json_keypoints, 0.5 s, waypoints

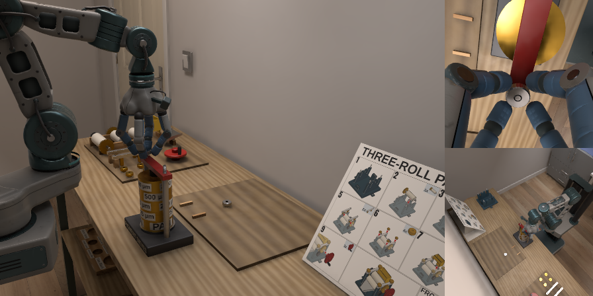R 410 47 214, 0 0 -100, -84 54 0, 29, tips 0 -23 158, 24 0 158, 0 25 157, -24 0 157. Base. Camera 77 -904 562, 48 82 -33, 87 -50 1
{"arm": {"points": [409.7, 46.6, 334.5, 430.2, 33.3, 214.5, 389.0, 59.8, 214.5], "thumb": [0.0, -23.2, 157.6], "index": [23.6, 0.0, 157.6], "middle": [0.0, 24.8, 157.0], "ring": [-24.2, 0.0, 157.2]}, "base": [0.0, 0.0, 0.000]}

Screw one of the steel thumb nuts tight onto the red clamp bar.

{"arm": {"points": [410.0, 46.6, 334.5, 419.1, 28.5, 214.5, 400.9, 64.6, 214.5], "thumb": [0.0, -19.1, 156.7], "index": [18.4, 0.0, 157.3], "middle": [0.0, 19.3, 157.0], "ring": [-20.3, 0.0, 156.6]}}
